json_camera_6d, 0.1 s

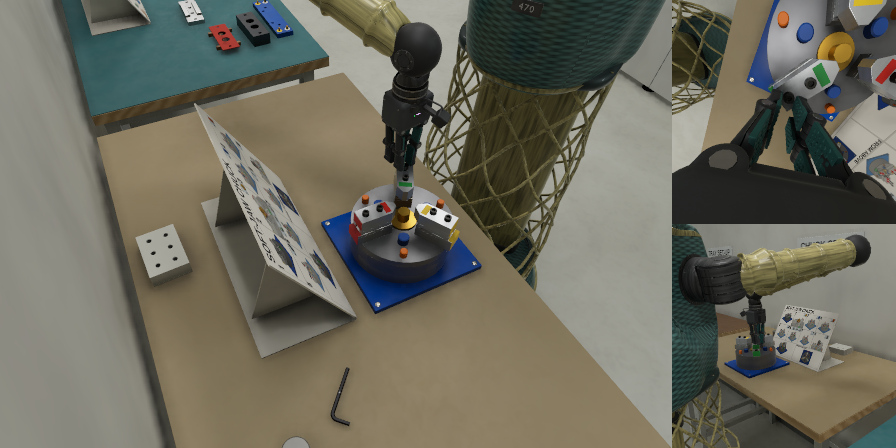R 130 -140 993, -1 65 76, -81 43 -39, 17. Base. Camera 832, 1 -65 -76
{"arm": {"position": [0.130, -0.140, 0.993], "rotation": [0.580, 0.620, -0.528, -0.814, 0.433, -0.386], "gripper": 0.017}, "base": [0.000, 0.000, 0.000]}

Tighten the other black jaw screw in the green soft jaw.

{"arm": {"position": [0.126, -0.135, 0.989], "rotation": [0.866, 0.383, -0.322, -0.501, 0.653, -0.569], "gripper": 0.017}, "base": [0.000, 0.000, 0.000]}
